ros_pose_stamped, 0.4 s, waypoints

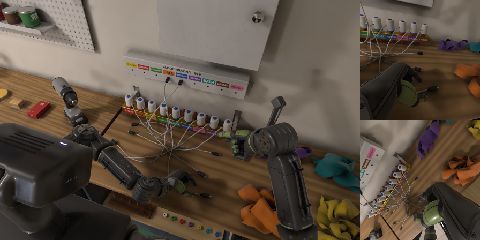R 436 -282 309, 26 87 -43, 38 -50 -78, 15, tips 15 25 124, 15 69 125, 6 43 74, -10 40 66, -22 40 60. L 375 -210 46, 10 -70 -71, -99 -15 1, 16, tips 15 -25 125, 15 -68 125, 7 -44 74, -10 -40 66, -21 -39 59. Base. Camera -59 -299 875, 66 22 -72, 33 -94 1
right_pose: {position: {x: 0.4364, y: -0.2817, z: 0.3092}, orientation: {x: -0.839, y: -0.103, z: -0.213, w: 0.490}}
right_gripper: {position: 0.0155}
right_thumb: {thumb_x: 0.0150, thumb_y: 0.0255, thumb_z: 0.1242}
right_index: {index_x: 0.0148, index_y: 0.0687, index_z: 0.1252}
right_middle: {middle_x: 0.0064, middle_y: 0.0432, middle_z: 0.0739}
right_ring: {ring_x: -0.0104, ring_y: 0.0399, ring_z: 0.0663}
right_little: {little_x: -0.0216, little_y: 0.0395, little_z: 0.0596}
left_pose: {position: {x: 0.3750, y: -0.2103, z: 0.0462}, orientation: {x: 0.700, y: -0.603, z: 0.287, w: 0.253}}
left_gripper: {position: 0.0161}
left_thumb: {thumb_x: 0.0153, thumb_y: -0.0248, thumb_z: 0.1245}
left_index: {index_x: 0.0152, index_y: -0.0683, index_z: 0.1254}
left_middle: {middle_x: 0.0067, middle_y: -0.0435, middle_z: 0.0739}
left_ring: {ring_x: -0.0097, ring_y: -0.0399, ring_z: 0.0661}
left_little: {little_x: -0.0211, little_y: -0.0391, little_z: 0.0594}
base: {forward: 0.0000, left: 0.0000, turn_left: 0.000}

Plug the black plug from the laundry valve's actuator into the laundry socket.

right_pose: {position: {x: 0.4364, y: -0.2810, z: 0.3090}, orientation: {x: -0.839, y: -0.103, z: -0.213, w: 0.490}}
right_gripper: {position: 0.0156}
right_thumb: {thumb_x: 0.0149, thumb_y: 0.0256, thumb_z: 0.1242}
right_index: {index_x: 0.0145, index_y: 0.0684, index_z: 0.1252}
right_middle: {middle_x: 0.0063, middle_y: 0.0432, middle_z: 0.0741}
right_ring: {ring_x: -0.0104, ring_y: 0.0400, ring_z: 0.0662}
right_little: {little_x: -0.0214, little_y: 0.0395, little_z: 0.0598}
left_pose: {position: {x: 0.3822, y: -0.2394, z: 0.0237}, orientation: {x: 0.698, y: -0.606, z: 0.285, w: 0.254}}
left_gripper: {position: 0.0159}
left_thumb: {thumb_x: 0.0155, thumb_y: -0.0249, thumb_z: 0.1245}
left_index: {index_x: 0.0150, index_y: -0.0684, index_z: 0.1253}
left_middle: {middle_x: 0.0066, middle_y: -0.0435, middle_z: 0.0740}
left_ring: {ring_x: -0.0097, ring_y: -0.0400, ring_z: 0.0655}
left_little: {little_x: -0.0208, little_y: -0.0390, little_z: 0.0594}
base: {forward: 0.0001, left: 0.0000, turn_left: 0.000}
